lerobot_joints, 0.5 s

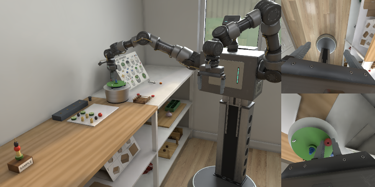R joints -30 122 -45 55 -20 61 -55, 280 -859 157, 0 0 -100, -51 -86 0, 24. L joints 154 -1 -138 105 -26 51 -162, 453 56 300, 0 0 -100, 0 -100 0, 110. Torso joints 727. Base. Camera 1612 593 743, -71 -62 -34, -64 76 -4
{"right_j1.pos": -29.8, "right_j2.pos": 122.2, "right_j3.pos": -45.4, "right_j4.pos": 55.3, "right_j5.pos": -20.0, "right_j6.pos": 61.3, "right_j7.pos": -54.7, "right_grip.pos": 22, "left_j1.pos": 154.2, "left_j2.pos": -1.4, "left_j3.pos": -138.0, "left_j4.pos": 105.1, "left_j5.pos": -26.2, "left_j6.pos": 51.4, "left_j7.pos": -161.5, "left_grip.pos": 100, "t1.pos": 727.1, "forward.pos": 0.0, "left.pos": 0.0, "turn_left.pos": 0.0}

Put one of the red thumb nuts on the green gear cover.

{"right_j1.pos": -30.7, "right_j2.pos": 119.3, "right_j3.pos": -34.4, "right_j4.pos": 50.1, "right_j5.pos": -41.2, "right_j6.pos": 59.7, "right_j7.pos": -16.2, "right_grip.pos": 0, "left_j1.pos": 154.2, "left_j2.pos": -1.4, "left_j3.pos": -138.0, "left_j4.pos": 105.1, "left_j5.pos": -26.2, "left_j6.pos": 51.4, "left_j7.pos": -161.5, "left_grip.pos": 100, "t1.pos": 727.1, "forward.pos": 0.0, "left.pos": 0.0, "turn_left.pos": 0.0}
